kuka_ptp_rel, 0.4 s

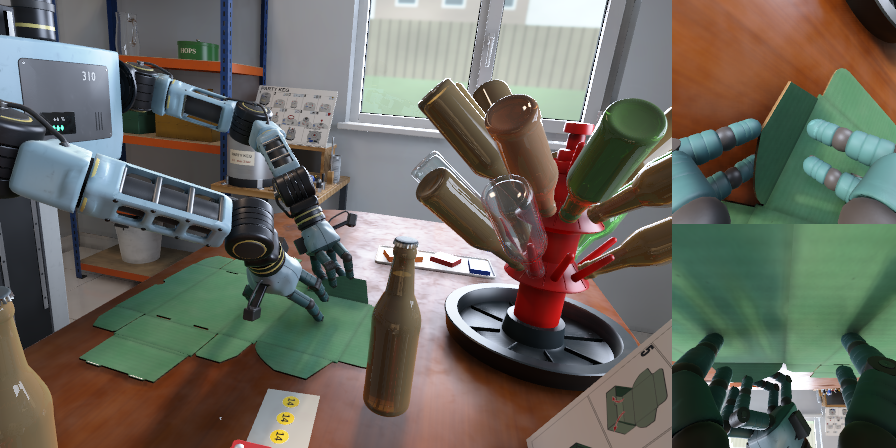R joints 78 25 -102 64 -54 47 22, 565 -19 776, 4 64 -77, -100 5 -1, 108, tips 19 -63 130, 19 61 131, -19 62 131, -19 -62 131. L joints 76 27 -99 77 -127 46 10, 636 93 766, 55 -16 -82, 42 -79 44, 34, tips 19 25 110, 19 -25 109, -19 -26 111, -19 25 109. Torso joints 620. Base. Camera 811 -697 1136, -23 93 -29, 96 26 7

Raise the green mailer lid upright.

R: PTP_REL {A1 0.04, A2 0.06, A3 -0.04, A4 0.16, A5 -0.04, A6 -0.07, A7 0.09}
R: GRIP(93.0)
R: SET_thumb({thumb_x -0.9, thumb_y 1.6, thumb_z 0.7})
L: PTP_REL {A1 -0.66, A2 0.88, A3 1.33, A4 -2.58, A5 7.39, A6 -2.83, A7 -7.89}
L: GRIP(33.5)
L: SET_index({index_x 0.0, index_y -1.6, index_z -1.1})
L: SET_middle({middle_x 0.0, middle_y 0.5, middle_z -1.4})
SET_base({forward 0.0, left -0.1, turn_left -0.07})
